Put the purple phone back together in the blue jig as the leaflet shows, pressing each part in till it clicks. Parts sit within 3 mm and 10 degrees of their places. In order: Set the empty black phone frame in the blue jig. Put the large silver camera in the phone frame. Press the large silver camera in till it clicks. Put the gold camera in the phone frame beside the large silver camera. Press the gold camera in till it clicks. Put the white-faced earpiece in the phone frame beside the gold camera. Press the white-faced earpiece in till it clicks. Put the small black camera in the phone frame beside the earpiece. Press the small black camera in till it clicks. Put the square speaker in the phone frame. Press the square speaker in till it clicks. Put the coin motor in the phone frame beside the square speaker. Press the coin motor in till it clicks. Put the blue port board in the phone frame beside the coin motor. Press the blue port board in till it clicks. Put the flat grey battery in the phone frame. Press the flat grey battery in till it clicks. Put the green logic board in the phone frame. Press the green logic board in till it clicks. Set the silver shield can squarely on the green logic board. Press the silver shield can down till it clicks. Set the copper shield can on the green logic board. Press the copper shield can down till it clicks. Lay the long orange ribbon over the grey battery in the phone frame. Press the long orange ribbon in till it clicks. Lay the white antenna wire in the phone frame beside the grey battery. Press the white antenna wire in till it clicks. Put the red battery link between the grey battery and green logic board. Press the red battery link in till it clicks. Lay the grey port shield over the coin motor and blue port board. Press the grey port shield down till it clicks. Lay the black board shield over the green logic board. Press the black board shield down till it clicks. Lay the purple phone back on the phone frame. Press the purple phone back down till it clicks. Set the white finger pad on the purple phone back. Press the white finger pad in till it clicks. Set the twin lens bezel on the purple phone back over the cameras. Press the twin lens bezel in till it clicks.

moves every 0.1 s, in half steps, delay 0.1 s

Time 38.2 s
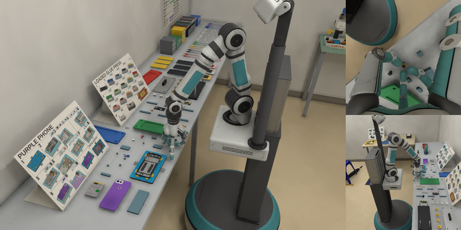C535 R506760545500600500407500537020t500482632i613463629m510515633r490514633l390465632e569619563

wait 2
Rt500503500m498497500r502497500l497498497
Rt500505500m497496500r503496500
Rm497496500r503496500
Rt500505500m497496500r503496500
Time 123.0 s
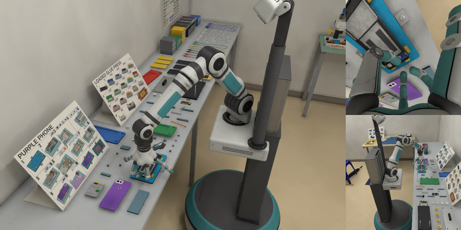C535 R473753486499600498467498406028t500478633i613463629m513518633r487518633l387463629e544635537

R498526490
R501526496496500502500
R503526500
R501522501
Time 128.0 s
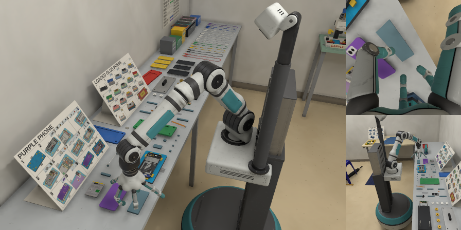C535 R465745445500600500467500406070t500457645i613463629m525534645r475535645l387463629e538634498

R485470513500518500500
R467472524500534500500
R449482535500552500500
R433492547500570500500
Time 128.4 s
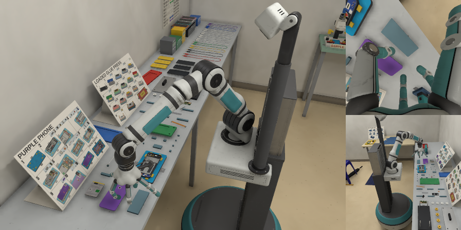C535 R459740449500600500449500414070t500457645i613463629m525534645r475535645l387463629e537634500

R425496553499580501500
R422498556500584500500
R421498558501584501500
R419504556501584501500
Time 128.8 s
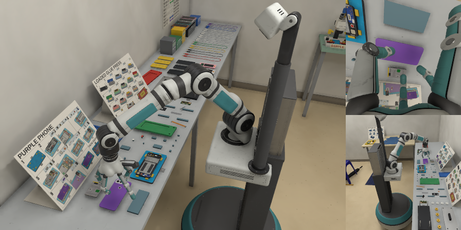C535 R442740460501600500409501458070t500457645i613463629m525534645r475535645l387463629e529639502

R422510553499582501500
R431524549499574501500
R445536542501560501500
R466540526501538501500
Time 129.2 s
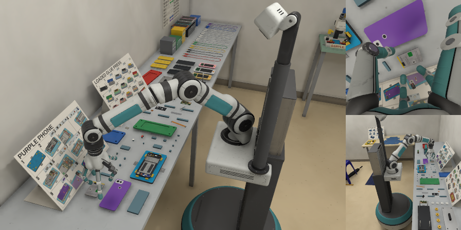C535 R426744471501600500401501515070t500457645i613463629m525534645r475535645l387463629e518648505

R484536512500518503500
R496518504500506503500
R503504503
R503496500500500500500
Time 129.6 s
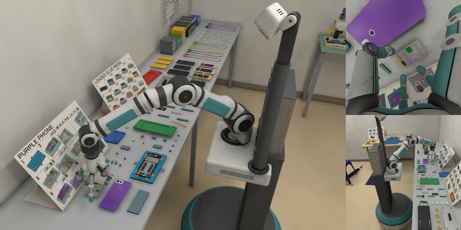C535 R422750473500600500404500528070t500457645i613463629m525534645r475535645l387463629e513654506

hold
hold
R494506492
R485514484
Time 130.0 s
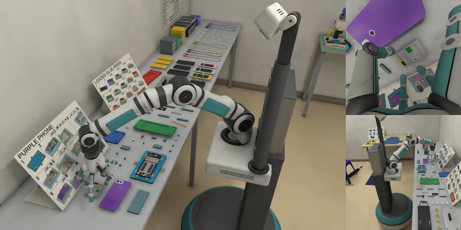C535 R422750473500600500404500529070t500457645i613463629m525534645r475535645l387463629e513654505

R485526484
R488530489
R493526493
R497518497499498501500
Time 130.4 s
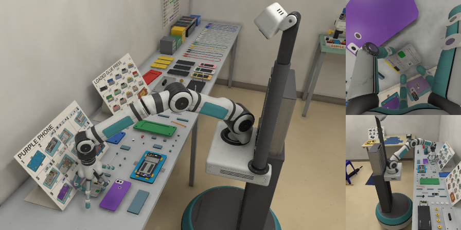C535 R418756470500600501404500528070t500457645i613463629m525534645r475535645l387463629e510661503

hold
hold
hold
Rt500504496m498497496r503497496
Rt500505494m497496494r503495494
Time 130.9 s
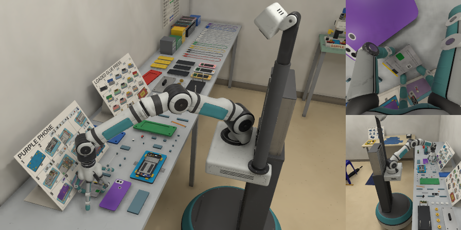C535 R418758469500600500404500528070t500457645i613463629m525534645r475535645l387463629e509662503

Rt500505494r503496494
Rt500503496m497497494r503496494
Rt500500501m497496494r503496494
Rm497496494r503496494
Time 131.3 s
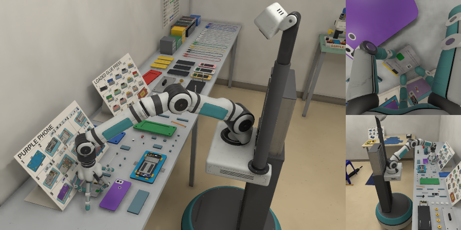C535 R418758469500600500404500528057t500463638i613463629m522529638r479529638l387463629e509662503

Rt500500501m499500500r500499500
R503500500t500504499i498500502m499499501r501499501l501501501
Rt500507497i494502505m498497501r502497501l505502504
Rl506502505
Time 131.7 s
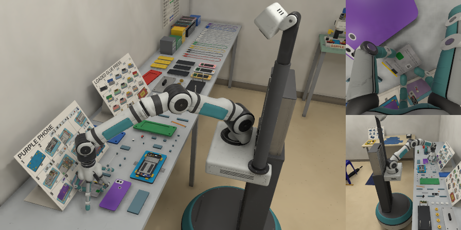C535 R418758469500600500404500528056t500462640i612463630m520529636r480529636l388464630e509662503

Rt500507496i494502505m497495497r503495497l506502505
Ri494502505l506502505
Ri494502505l506502505
Ri494502504m499496498r501496498l506502504
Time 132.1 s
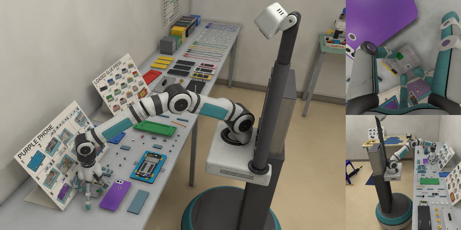C535 R418758469500600500404500528054t500463639i605466636m519528636r481528636l395466636e509662503

Ri494502504l506502504
R503494503i494502504l506502504
R503486503i493502504m500496498r500496498l507502504
R509472505i493502504l507502504
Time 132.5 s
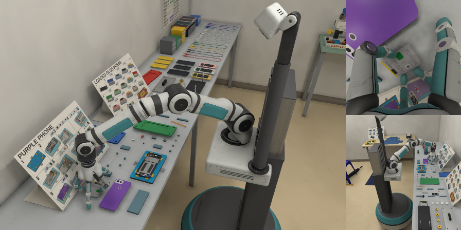C535 R418758469500600500404500528054t500462639i598468641m518528635r482528635l402468641e509662503

R519456509
R541446524500502500500i496502502m501496499r499496499l505502502
R568450541
R587464553500504500500
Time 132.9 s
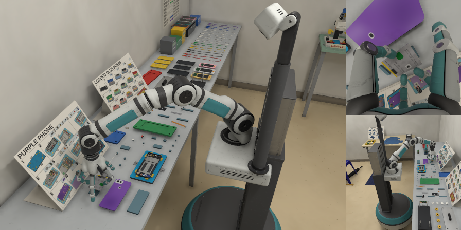C535 R424749473500600500404500528054t500462639i591470644m518528635r481528635l409471644e513654505

R600480559i498500501l501500501
R605490560500502500500
R606494562501504499500
R606498562
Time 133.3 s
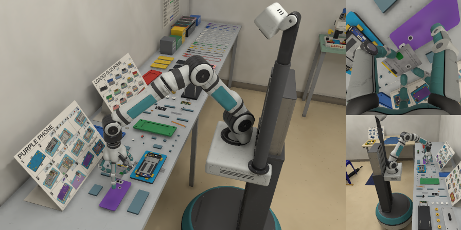C535 R445745486499600500405499530054t500462639i590471645m518528635r481528635l410471645e529635513

R605502560501502499500
R597504556500502500500m502495499r498495499
R584510550499504499500
R563516535500502497500
